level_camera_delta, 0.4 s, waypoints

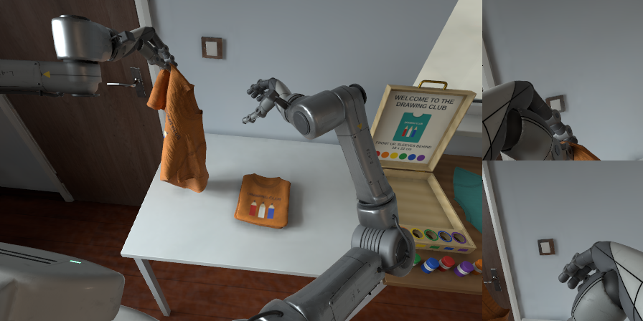R 37 385 609, -65 66 37, 23 -30 93, 74, tips 11 6 134, 24 96 135, 6 96 135, -11 97 132. L -176 314 680, 53 79 29, -4 37 -93, 0, tips 17 -41 135, 25 -52 135, 9 -52 136, -11 -52 132. Base. Camera 863, 3 70 72, 100 -4 0

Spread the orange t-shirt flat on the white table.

R508557495493502528501t500500500i500501500m500500500r500500500 L504497501512504522501t505464484i495518491m497511494r500500500 B500500500
